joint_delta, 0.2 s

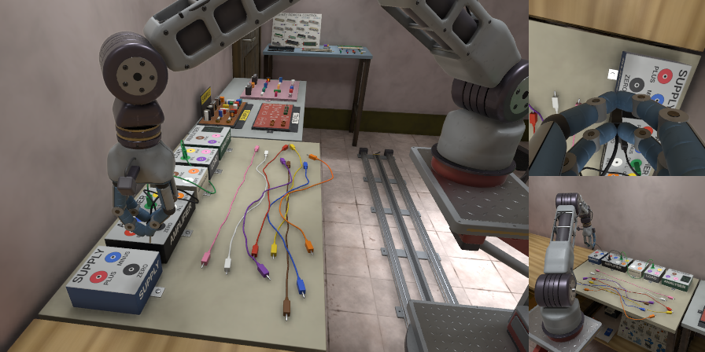R joints -29 52 65 -5 59 20, 897 341 165, 9 -3 -100, 98 20 8, 0, tips 18 -4 145, 18 4 146, -18 7 147, -18 -8 147. Torso joints 467. Base. Camera 659 776 514, 9 -86 -49, -99 -11 2

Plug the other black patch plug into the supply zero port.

R477565388415597511500t500531477i500456461m500454461r500546461 B500500500
